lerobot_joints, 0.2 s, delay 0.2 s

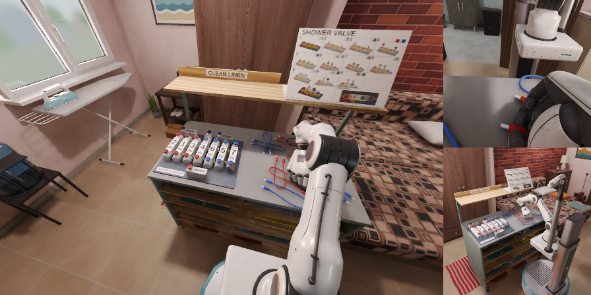R joints 8 50 71 -57 128 159, 549 -168 857, -17 -40 -90, -93 38 1, 0, tips 25 50 153, 27 79 156, 9 61 101, -14 57 91, -30 56 82. Torso joints 470. Base. Head 14 43. Camera 23 175 1541, 71 17 -69, 23 -97 0
{"j1.pos": 8.3, "j2.pos": 49.8, "j3.pos": 70.8, "j4.pos": -57.3, "j5.pos": 128.2, "j6.pos": 158.7, "grip.pos": 0, "thumb_x.pos": 25.2, "thumb_y.pos": 50.1, "thumb_z.pos": 153.3, "index_x.pos": 26.7, "index_y.pos": 79.2, "index_z.pos": 155.7, "middle_x.pos": 9.2, "middle_y.pos": 61.0, "middle_z.pos": 101.5, "ring_x.pos": -13.9, "ring_y.pos": 57.1, "ring_z.pos": 90.9, "little_x.pos": -30.1, "little_y.pos": 55.8, "little_z.pos": 81.7, "t1.pos": 469.7, "forward.pos": 0.0, "left.pos": 0.0, "turn_left.pos": 0.0, "pan.pos": 13.5, "tilt.pos": 43.4}

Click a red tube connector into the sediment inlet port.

{"j1.pos": 8.3, "j2.pos": 50.1, "j3.pos": 70.7, "j4.pos": -57.2, "j5.pos": 128.1, "j6.pos": 158.8, "grip.pos": 0, "thumb_x.pos": 25.4, "thumb_y.pos": 59.1, "thumb_z.pos": 150.2, "index_x.pos": 27.6, "index_y.pos": 71.3, "index_z.pos": 151.6, "middle_x.pos": 9.2, "middle_y.pos": 60.9, "middle_z.pos": 94.8, "ring_x.pos": -13.8, "ring_y.pos": 57.6, "ring_z.pos": 84.6, "little_x.pos": -29.4, "little_y.pos": 57.4, "little_z.pos": 76.5, "t1.pos": 469.6, "forward.pos": 0.0, "left.pos": -0.2, "turn_left.pos": 0.0, "pan.pos": 13.5, "tilt.pos": 43.4}
